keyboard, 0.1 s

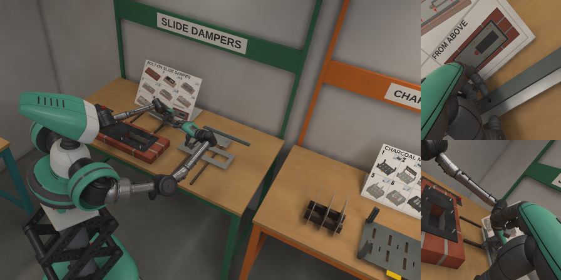R -64 1203 1405, -41 82 41, -57 -58 58, 96, tips 15 -12 123, 21 106 124, 4 106 125, -13 107 122, -28 104 102. L -157 1390 1740, -7 100 3, -51 0 -86, 19, tips 17 -23 107, 17 -69 108, 7 -43 67, -10 -40 59, -21 -40 54. Base. Camera 1397, 5 66 75, 100 -8 0

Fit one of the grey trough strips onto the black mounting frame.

L> r3 x14
